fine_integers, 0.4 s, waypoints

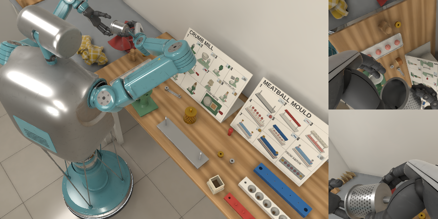R 479 -23 1171, 1 91 -42, 100 -1 0, 52, tips 16 13 125, 23 80 126, 6 79 125. L 480 58 1169, -1 -100 -1, -3 -1 100, 84, tips 15 3 125, 24 -96 125, 6 -96 125. Base. Camera -436 -715 2150, 50 25 -83, 47 -88 1
47892,-2265,117076,-15325,-15167,-9710,5201,1621,1284,12456,2336,8028,12555,644,7943,12510,48017,5845,116891,15824,-365,138,8383,1545,261,12459,2387,-9613,12538,621,-9629,12526,0,0,0

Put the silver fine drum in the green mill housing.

47892,-2265,117076,-15325,-15167,-9711,3704,1825,4473,11661,2173,6385,12327,631,6414,12121,47995,5144,116855,15690,-386,170,8103,1538,-87,12507,2390,-9416,12588,619,-9427,12525,-10,11,2
